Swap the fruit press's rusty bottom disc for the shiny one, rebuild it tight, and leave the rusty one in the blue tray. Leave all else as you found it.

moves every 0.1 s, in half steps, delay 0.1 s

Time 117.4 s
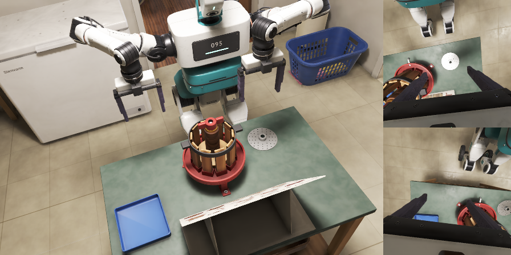C548 R435704452500600500597500526128e384644508 L541700463500600500597500526128e594644515

hold
R500496500 L500496500
R500484500e500486500 L500486500e500486500
R500470500e500468500 L500470500e500468500
R500458500e500458500 L500458500e500458500
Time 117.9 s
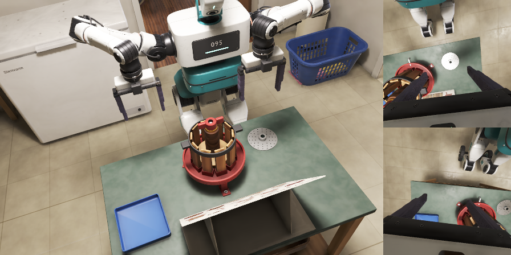C548 R435701452500600500597500526128e385642508 L541697463500600500597500526128e594643515

R500450500e502454500 L500450500e498456500
R500450500e502456500 L500450500e498456500
R500454500e502456500 L500452500e498456500
R500458500e500458500 L500458500e500458500
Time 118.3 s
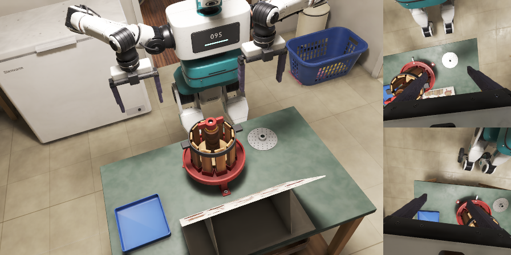C548 R435690452500600500597500526128e385633508 L541687463500600500597500526128e594633515

R500460500e500458500 L500462500e500458500
R500460500e500460500 L500462500e500460500
R500460500e500460500 L500458500e500460500
R500460500e500460500 L500458500e500460500
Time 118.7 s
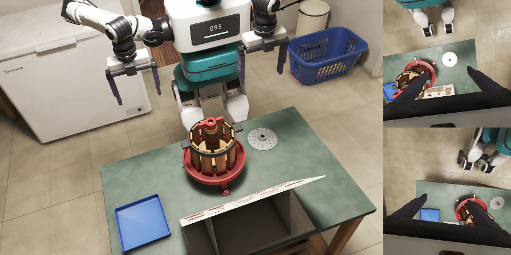C548 R435681452500600500597500526128e385624508 L541678463500600500597500526128e594624515

R500462500e500460500 L500462500e500460500
R500468500e498462500 L500468500e502462500
R500478500e496468498 L500478500e504468498
R500490500 L500490500
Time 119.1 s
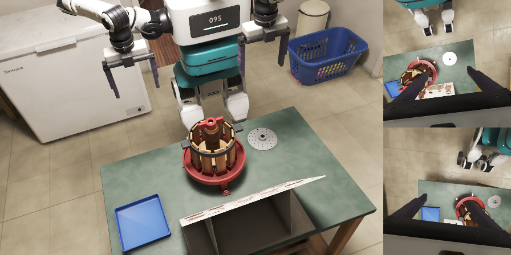C548 R435674452500600500597500526128e385615508 L541670463500600500597500526128e594616515

hold
hold
R500498500
hold
hold
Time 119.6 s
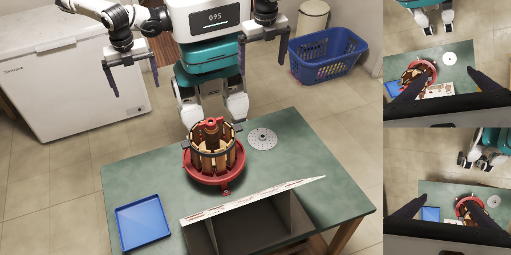C548 R435673452500600500597500526128e384613508 L541669463500600500597500526128e594614515

R496500498500502500500 L500500500
R488500496498506498500
R476498491498514496500
R466500489496520494500
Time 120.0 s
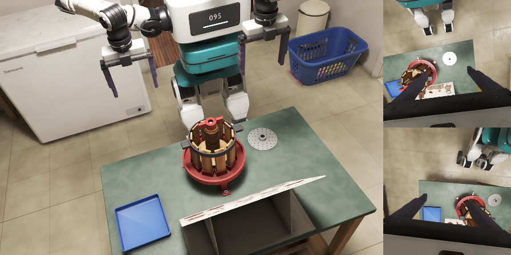C548 R433673452501600499597499523128e384614508 L541669463500600500597500526128e594614515

R456502487496524492500
R448506484496530492500e471532523
R440512484498536490500e469538525
R438520484498538488500e465552521
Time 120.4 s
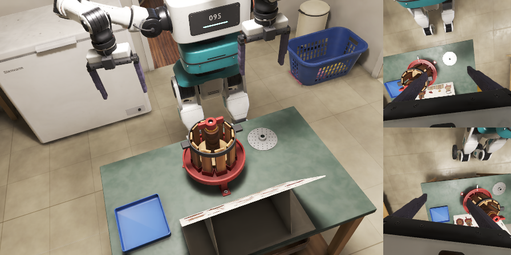C548 R423674449507600496600493502128e378620512 L541669463500600500597500526128e594614515

R438530484501540484500e465562517
R442540484503540484500
R452550484507540484500
R465562483511540482500
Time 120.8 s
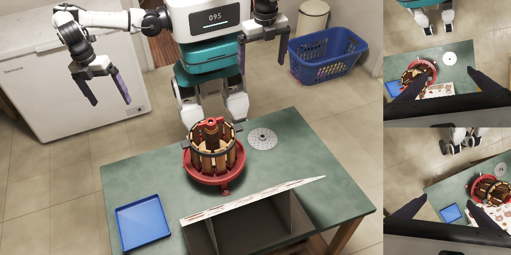C548 R410681445518598493594481473128e370634516 L541669463500600500597501526128e594614515

R481570479513536482500e489588482
R499574476513532484500e495588472
R519576473514528488500e505588460
R537574469516524491500e518582449
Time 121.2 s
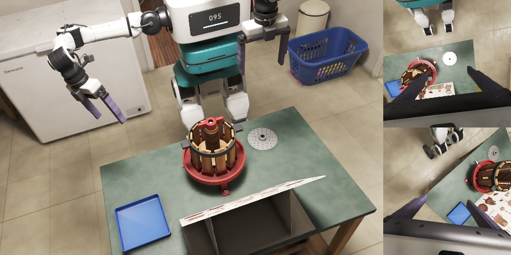C548 R408697440530595496580473447128e368653513 L541669463500600500597500526128e594614515

R553570464518518495500e530570439
R567558462516514499500e540558429
R577546461514510502500e548544426
R581536461510506506500e555530424
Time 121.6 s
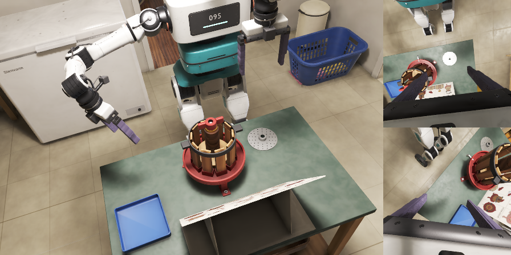C548 R420711432533594505572478434128e374669499 L541669463500600500597500526128e594614515

R583524461506504512500e558516426
R581514463503504516500e560504430
R577502465501502516500e560492436
R569494466497502518500e560484442
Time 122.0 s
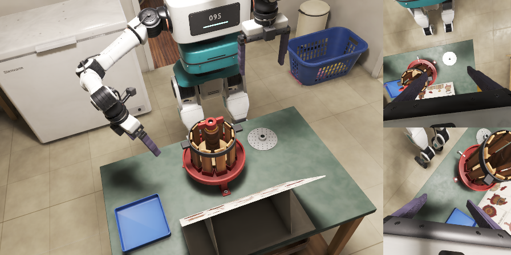C548 R438716424524597509571489431128e387673483 L541669463500600500597500526128e594614515

R561488468493502520500e558482450
R553484472493502520500e551476460
R545482475491502518500e545472465
R535480479492502514500e539478473
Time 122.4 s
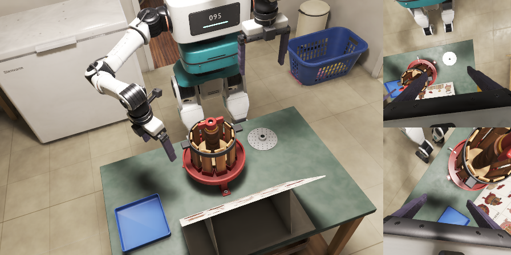C548 R451713417509599506571498430128e399669471 L541669463500600500597500526128e594614515

R527482483492502512500e531482481
R518486487494500510500e525482485
R512492492496500506500e514486490
R504496496
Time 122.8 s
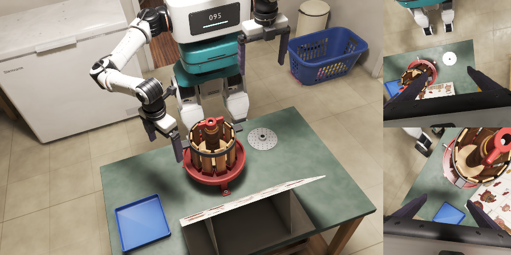C548 R456709414500600501571500429128e407664467 L541669463500600500597500526128e594613515

hold
R500500500
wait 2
B502500495
B508500482
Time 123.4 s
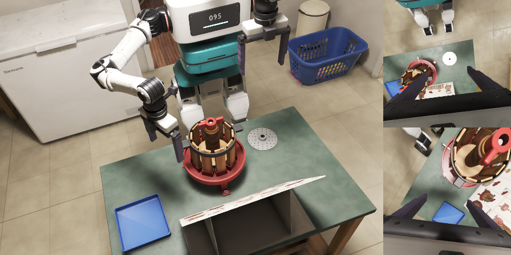C548 R457709414500600500571500429128e407663466 L541669463500600500597500526128e594614515

R498500500 B517500465
R496502498 L498502496 B524499450
B528498441
B529498439
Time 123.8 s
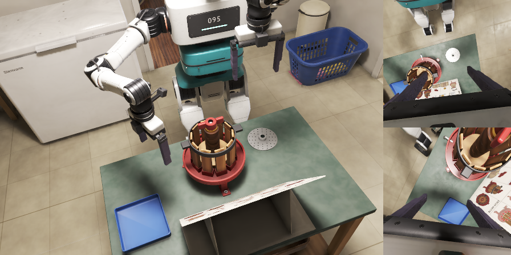C548 R444709412500600500564500423128e400663469 L533669453499600499599501517128e591614499

B526499444
L500500500 B520499456
B512499473
hold
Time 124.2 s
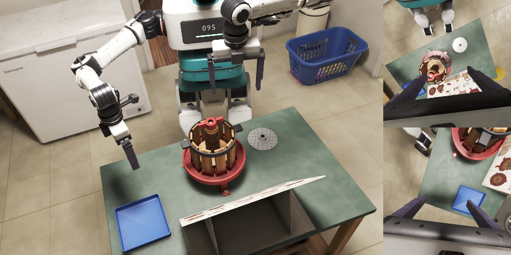C548 R421709412500600500550500413128e387663475 L516669437500600500600500500128e580614474

R504498500 L504498502
hold
hold
hold
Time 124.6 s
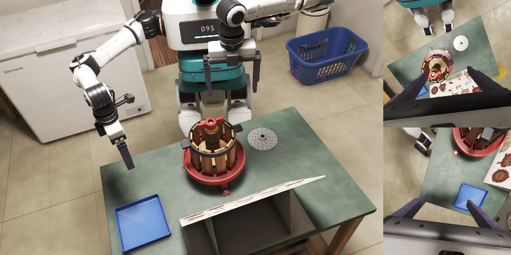C548 R420709412500600500549500413128e386663476 L514669436500600500600500499128e579614471

hold
hold
R500488500500522500460e498482500 L500508496500480500478
R500476500500546500460e496464500 L498516492500460500500
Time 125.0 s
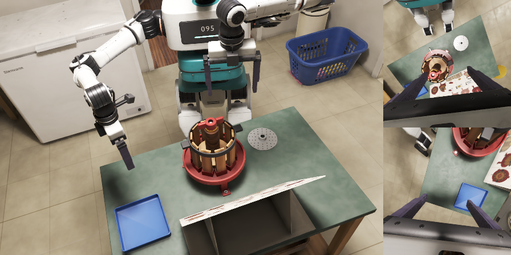C548 R420709412500600500549500413128e386663476 L514669436500600500600500499128e579614471

R500468500500562500460e496450504 L498524492500446500500
R500464500500570500500e500456500 L496526490500436500500
R500460500500576500460e502466500 L496528488500432500500
R500462500500576500471e504464500 L496528488500434500500
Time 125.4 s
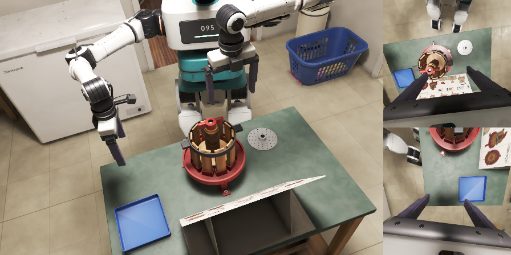C548 R419702412500600500508500400101e386654476 L514674434500600500593500537114e578613471

R500460500500576500500e504460502 L498522490500444500500
R500458500500576500500e504462504 L498516494500458500500
R500460500500576500500 L500508496500478500500
R500464500500574500500e506470502
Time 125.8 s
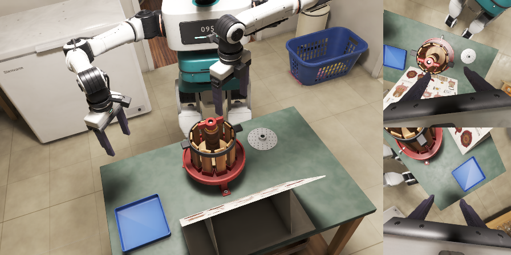C548 R419694412500600500452500412072e387646477 L513679432500600500570500571106e577613471

R500470500500562500500e504468506
R500476500500546500500
R500486500500526500500
hold
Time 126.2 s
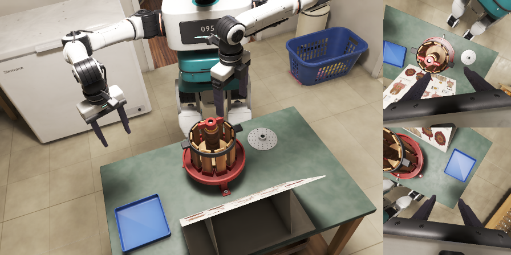C548 R419687412500600500418500443072e388640477 L513679432500600500568500573106e577613471

hold
L500520502
L500540502
L502556500
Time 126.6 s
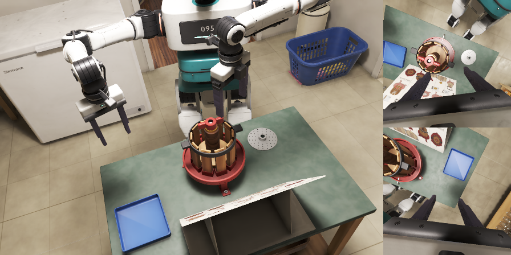C548 R419686412500600500416500446072e388640477 L513681432500600500568500573106e577613471

L500562498
L500556500
L500540502
L504520514
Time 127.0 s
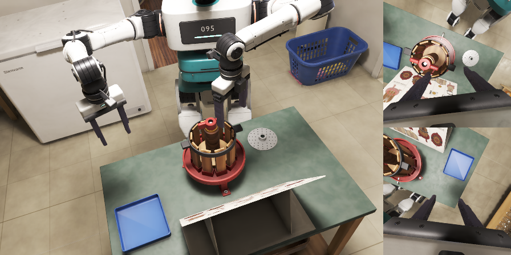C548 R419686412500600500416500446072e388640477 L513693432500600500568500573106e578618468

L507508528e514488512
L503500540e515482517
L492498548
L472498553500500500500
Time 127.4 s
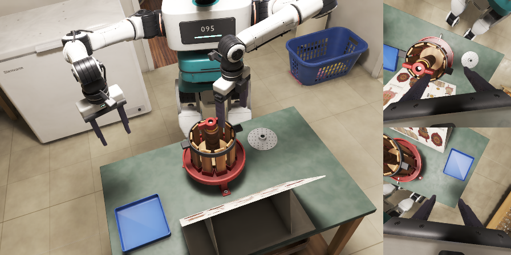C548 R419686412500600500416500446072e388640477 L514696437500600500568500573106e580617470

L452496546
L435498526
L430498498
L441500468
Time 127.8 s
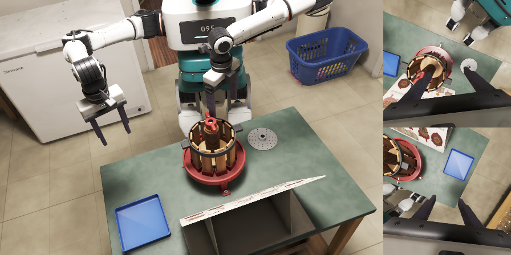C548 R419686412500600500416500446072e388640477 L505695446500600500568500574106e575614470

R500500500 L458500447
L486500434e470516487
L514498430
L544498445
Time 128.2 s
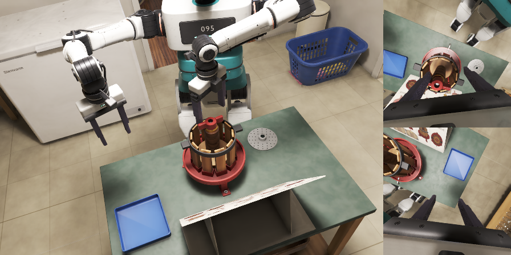C548 R419686412500600500416500446072e388640477 L496695436500600501568499573106e564617466

L563500466
L568500496
L563498526
L544498551
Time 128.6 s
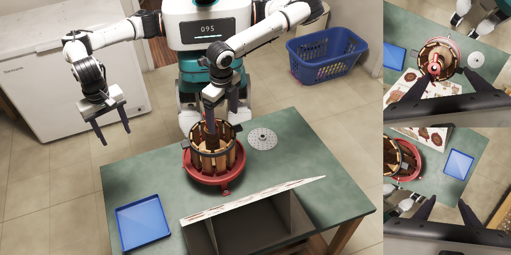C548 R419686412500600500416500446072e388640477 L507695429500600500568500573106e572619466

L524498567500498498500e537478525
L492498568e507476518
L464498559e480480507
L441500538e454488494
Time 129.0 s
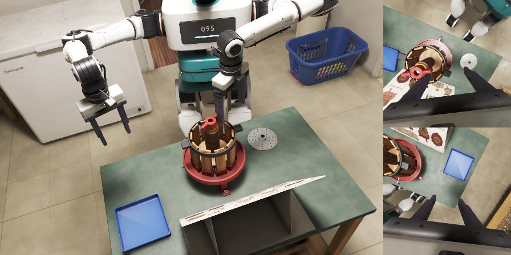C548 R419686412500600500416500446072e388640477 L513695441500600499567501574106e581615471

L430498510
L435498480
L447500456
L472500437
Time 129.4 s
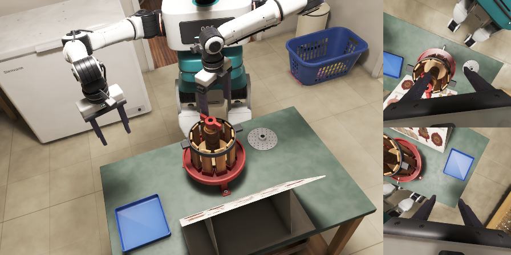C548 R419686412500600500416500446072e388640477 L500694444501600500567500574105e569614469

L500500430
L532500439
L555500456
L569498482e556494512
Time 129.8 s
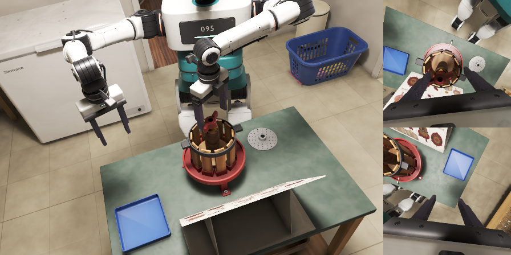C548 R419686412500600500416500446072e388640477 L498694431500600501568499574106e565619465

L570498512e563486520
L555498542e561484526
L534498561e547484526
L504498568e521482519
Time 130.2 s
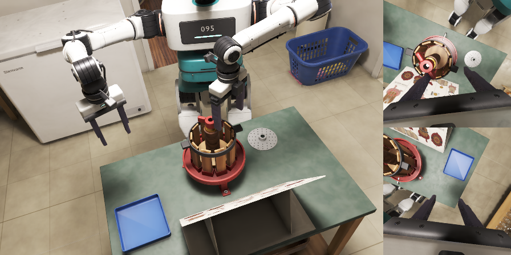C548 R419686412500600500416500446072e388640477 L512694432500600500568501574107e577617468

L474498563e494482510
L448500546e466486499
L433500526e446492490
L432498492
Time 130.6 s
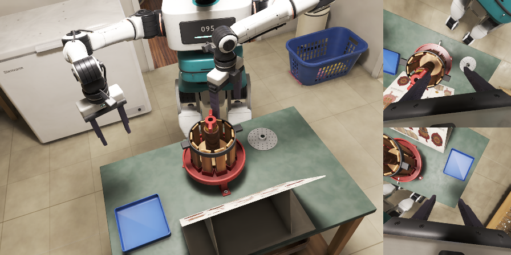C548 R419686412500600500416500446072e388640477 L508694445500600499567500574106e577613471

L441498466
L462500443
L488500432
L520500435
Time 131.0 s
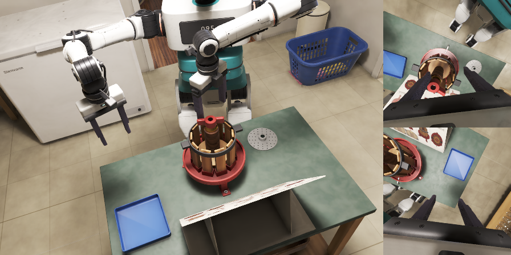C548 R419686412500600500416500446072e388640477 L496693439501600500567499574106e565616467

R500500500 L544498447
L555498468
L552500488e542494509
L540500501
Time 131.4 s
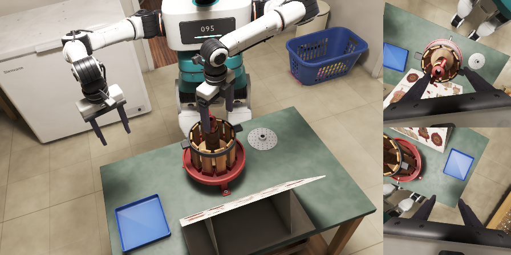C548 R419686412500600500416500446072e388640477 L503693428500600500568500574106e568619465

L520498507
L484500495
L450500486500500500460
L432502488500500500460
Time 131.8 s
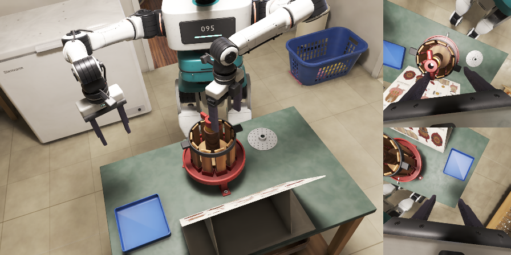C548 R419686412500600500416500446072e388640477 L506693428500600500567500574106e568619465

L434500494500500500460
L460500499
L486500500500500500464
L500500500
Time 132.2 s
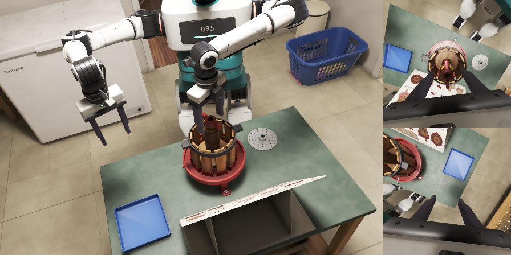C548 R419686412500600500416500446072e388640477 L495693426500600500567500574077e559620464

L502500500500500502465
hold
hold
hold
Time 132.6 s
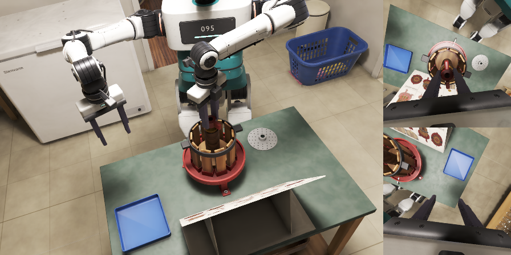C548 R419686412500600500416500446072e388640477 L495693427500600501567500574037e560620464

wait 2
L498498498498454500500e494484510
L498498498498408500500
L498496498498390500500
L500496500498390500500
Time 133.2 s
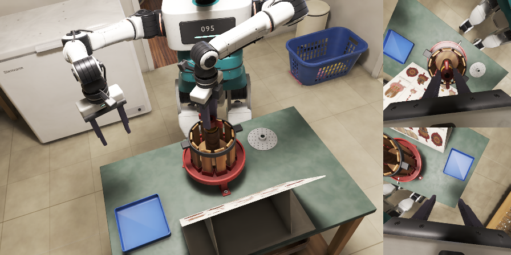C548 R419686412500600500416500446072e388640477 L495693426500600500539500592038e559618465

L500496500500390500500e483472517
L500494500500390498500
L500494500500390498500
R504500500 L500492502500398500500
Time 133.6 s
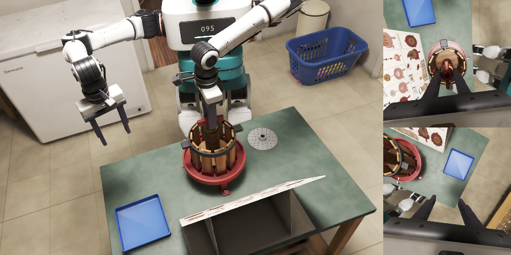C548 R419686412500600500416500446072e388640477 L495693426500600500459500591038e556613469

R522500505 L500480502498436500500
R546500510 L504470502
R570500514 L526462511500496500500
R587500517 L553460520e547468526
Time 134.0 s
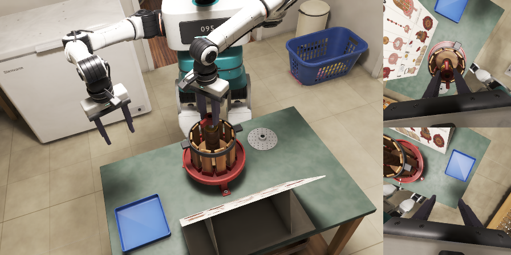C548 R424686413500600500416500446072e389640476 L495689427500600499421500561037e554609472

R597498519 L577474531
R597498521 L591494537
R595500519 L595512539
R597502519 L593524539
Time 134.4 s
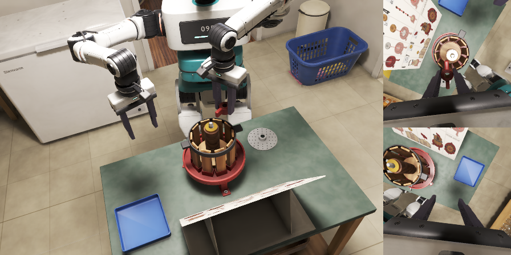C548 R444686417499600500416499446072e396639471 L510684433499600499420500560037e569603478

R597500519 L587540537e587518517
R597500519 L581552533502502498500e588536507
R595500517 L575562530e582548503
R595500519 L571568528e580556505
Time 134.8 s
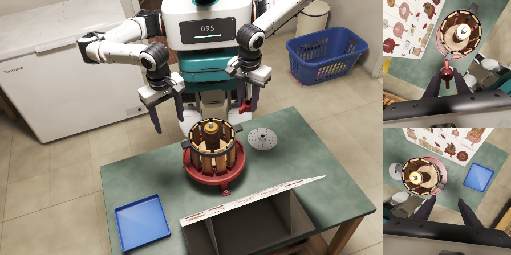C548 R465686421499600500416499446072e407637465 L529693440499600500421500561037e589606482

R597498519 L569568528e580564507
R595502517 L569568528e578568511
R581516517 L569570528e573572518
R562536514 L569572530e571578526
